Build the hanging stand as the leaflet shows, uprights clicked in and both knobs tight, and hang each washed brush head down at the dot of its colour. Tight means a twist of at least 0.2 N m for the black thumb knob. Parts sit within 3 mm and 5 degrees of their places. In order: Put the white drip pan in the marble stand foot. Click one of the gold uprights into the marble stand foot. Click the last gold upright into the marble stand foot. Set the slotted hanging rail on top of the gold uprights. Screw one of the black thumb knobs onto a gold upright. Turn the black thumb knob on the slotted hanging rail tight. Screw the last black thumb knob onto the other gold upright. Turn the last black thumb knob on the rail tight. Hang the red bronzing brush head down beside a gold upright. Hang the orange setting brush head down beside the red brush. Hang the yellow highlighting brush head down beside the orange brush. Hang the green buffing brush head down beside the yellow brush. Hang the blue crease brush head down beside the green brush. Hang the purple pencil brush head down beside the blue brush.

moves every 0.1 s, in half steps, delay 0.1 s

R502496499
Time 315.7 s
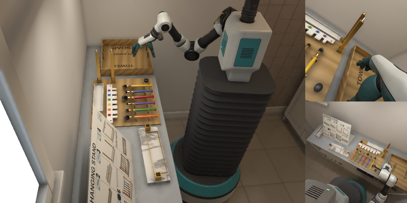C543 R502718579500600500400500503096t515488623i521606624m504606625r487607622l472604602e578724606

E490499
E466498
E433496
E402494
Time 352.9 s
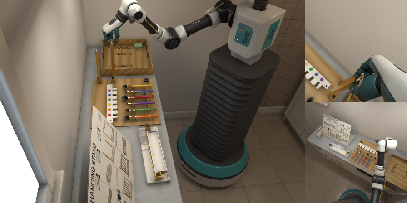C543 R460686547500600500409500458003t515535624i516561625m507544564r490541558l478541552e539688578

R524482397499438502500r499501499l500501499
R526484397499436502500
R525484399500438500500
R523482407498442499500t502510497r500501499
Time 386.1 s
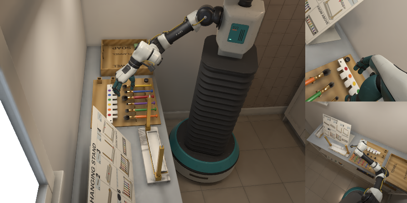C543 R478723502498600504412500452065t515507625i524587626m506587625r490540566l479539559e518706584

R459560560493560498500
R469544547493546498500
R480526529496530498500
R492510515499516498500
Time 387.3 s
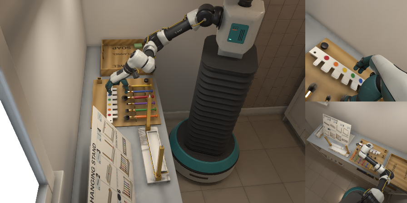C543 R470734512501600500401501488065t515507625i524587626m506587625r490540566l479539559e517704591

hold
hold
R496506501
R487516500501500502500
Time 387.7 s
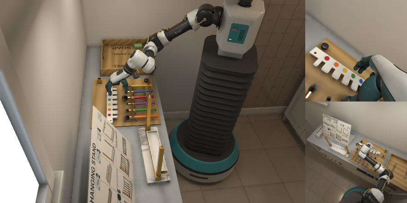C543 R470734512501600500401501488065t515507625i524587626m506587625r490540566l479539559e517705591

R477530498
R468540496
R469544497
R477542498
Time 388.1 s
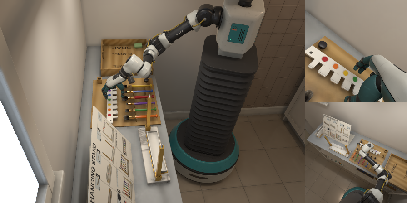C543 R463743511501600500401501488066t515507625i524587626m506587625r490540566l479539559e521709588

R489536499500500503500
R497526500
R500518500
R501510502
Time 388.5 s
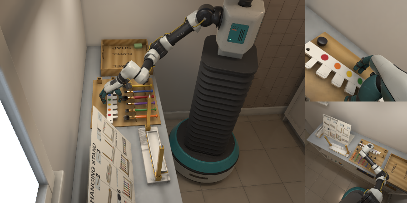C543 R461750511500600500401500488066t515507625i524587626m506587625r490540566l479539559e523712586

hold
hold
hold
R502498499m500499500
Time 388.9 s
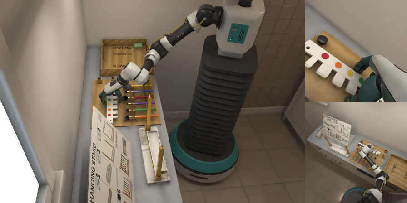C543 R461751511500600500401500488066t515507625i524587626m506587625r490540566l479539559e524713586

R502498499499500498500t500504500i500498500m500497500r500500498l500500499
Rt500502500i500496500m500495500r499500500l500500501
R503496500t500502500m500495500r499500500l500500501
Rt500502500i500496500m500495500r500500501
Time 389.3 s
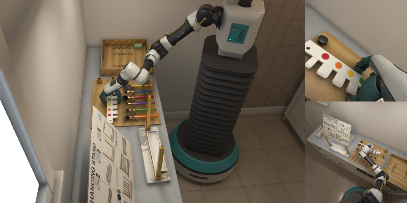C543 R461751511500600500401500488060t515509625i524584626m506583625r490540566l479539560e524712586

Ri500496500m500495500
Rt500502500i500495500m500495500
Rt500503500i500495500m500498500
Rt500498500i500495500m500500499
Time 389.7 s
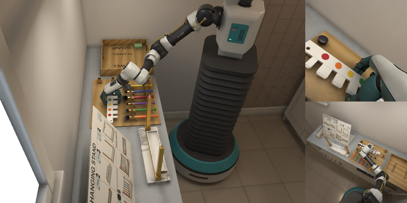C543 R461751511500600500401500488054t515510625i524579626m506579626r490540566l478539560e524713586

Rt500499500i500499500m500499500
Rt500505499i500498499m500496499r500500499l500500499
Rt501512499i500497499m500494499r500500497l501500497
Rt501514498i499495499m500494498
